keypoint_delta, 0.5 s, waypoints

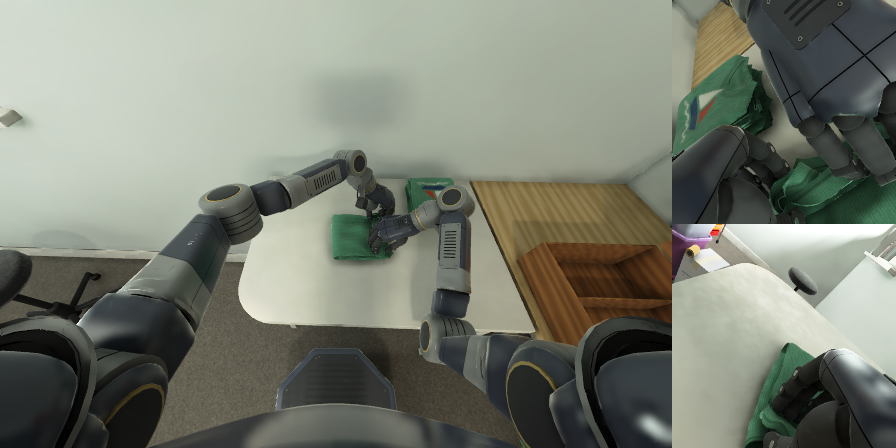R 137 583 328, -17 99 0, -99 -17 -4, 19, tips 15 30 124, 21 64 125, 4 63 125, -13 63 122, -28 65 109. L 133 582 444, -7 100 0, -100 -7 -4, 19, tips 15 -29 124, 21 -63 125, 4 -64 125, -13 -63 121, -28 -66 109. Base. Head 0 54. Camera 1420, 0 81 59, 100 0 0

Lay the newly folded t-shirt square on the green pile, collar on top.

R498499500525501500498501499t500493500i500507500m500508501r500508500l500508500 L498500501498503498526499499t500507500i500492500m500492500r500491500l500491500 E499500
